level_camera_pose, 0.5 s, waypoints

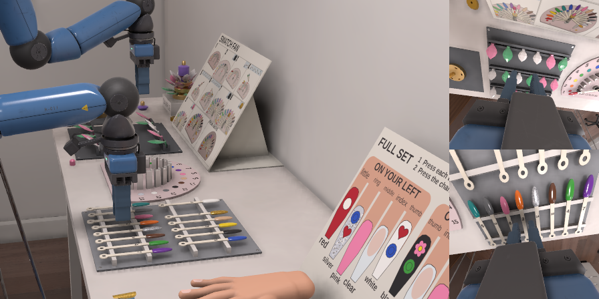R -189 552 1325, 0 100 0, 27 0 -96, 20. L -214 459 1962, 1 100 0, 27 0 -96, 31. Base. Camera 594, 0 31 95, 100 -1 0
R453638581500600500527500404020 L447615741501600500527500404031 B500500500

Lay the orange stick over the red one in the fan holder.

R453643581500600500527500404000
